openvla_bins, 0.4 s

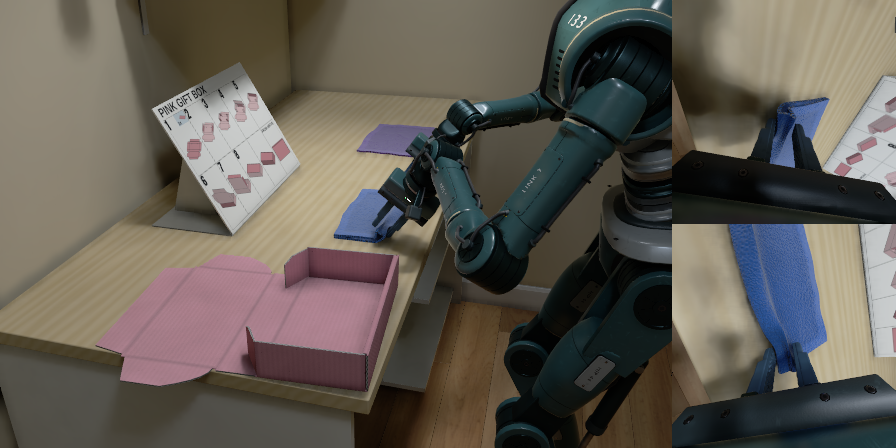R 160 -81 1548, -58 73 37, -78 -62 1, 25. L 99 3 1377, -46 59 67, -79 -62 0, 25. Base. Camera 1441, -2 -90 -44

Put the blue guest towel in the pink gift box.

141 119 118 128 128 128 69 140 119 119 128 128 128 64 128 128 128
